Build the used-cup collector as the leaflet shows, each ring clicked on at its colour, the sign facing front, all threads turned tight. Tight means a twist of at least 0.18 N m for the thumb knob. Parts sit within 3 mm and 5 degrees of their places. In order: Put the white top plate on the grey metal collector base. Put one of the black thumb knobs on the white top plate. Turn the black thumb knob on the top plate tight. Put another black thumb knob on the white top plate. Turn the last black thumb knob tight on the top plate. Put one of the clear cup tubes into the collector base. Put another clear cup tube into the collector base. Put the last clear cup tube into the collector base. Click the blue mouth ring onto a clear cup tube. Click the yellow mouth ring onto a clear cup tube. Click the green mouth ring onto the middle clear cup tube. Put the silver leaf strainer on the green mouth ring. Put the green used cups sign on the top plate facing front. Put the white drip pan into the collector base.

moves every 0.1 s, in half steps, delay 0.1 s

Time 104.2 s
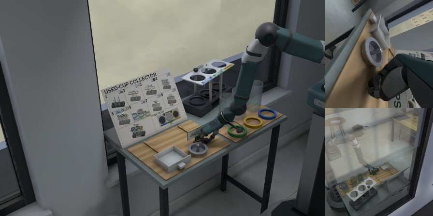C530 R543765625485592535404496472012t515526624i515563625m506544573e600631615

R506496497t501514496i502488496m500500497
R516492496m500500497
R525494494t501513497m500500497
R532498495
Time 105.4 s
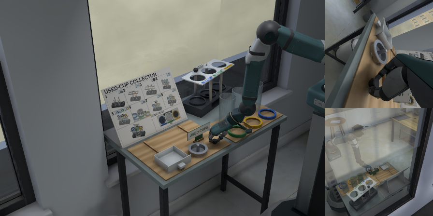C530 R553765623485592535404496472012t515528624i516564625m507545564e601629614

Rt500509498i501490497m500500499
Rt500503499i500497499m500500499
Rt500499500i500501500m500500501
Rt500497500i500503500m500500501
Rt500495500i500505500
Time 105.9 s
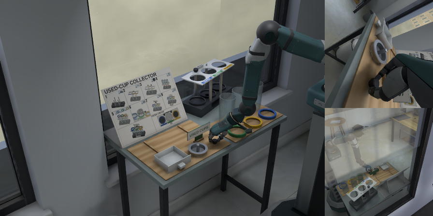C530 R553765623485592535404496472014t515526624i515565626m507545564e601629614

Rt500493500i500508500m500501503
Rt500497500i500506500m500499507
Ri500503500m500498508
Rm500499506
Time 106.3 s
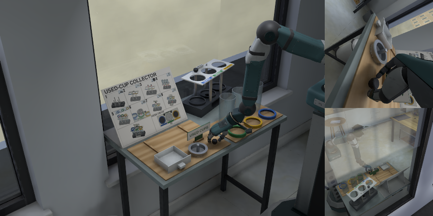C530 R553765623485592535404496472023t515521624i515572626m507545567e601629614

R500500500498502500500i500499500m500500504
R500500500496504501500
R500500502496506499500
R500500502494506499500
